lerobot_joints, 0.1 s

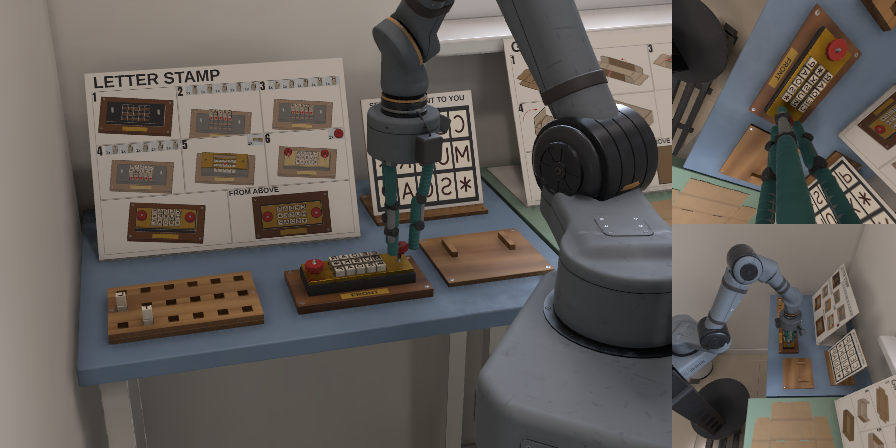R joints 63 -36 27 118 -9 40 -157, 425 -281 70, 2 1 -100, 87 48 2, 27. Torso joints 697. Base. Camera -56 813 658, 43 -80 -43, -89 -46 -2
{"j1.pos": 62.8, "j2.pos": -36.3, "j3.pos": 26.5, "j4.pos": 118.4, "j5.pos": -8.9, "j6.pos": 39.9, "j7.pos": -156.9, "grip.pos": 21, "t1.pos": 696.6, "forward.pos": 0.0, "left.pos": 0.0, "turn_left.pos": 0.0}

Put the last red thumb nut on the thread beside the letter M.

{"j1.pos": 62.8, "j2.pos": -36.3, "j3.pos": 26.8, "j4.pos": 118.5, "j5.pos": -8.8, "j6.pos": 39.5, "j7.pos": -156.8, "grip.pos": 16, "t1.pos": 696.6, "forward.pos": 0.0, "left.pos": 0.1, "turn_left.pos": 0.0}
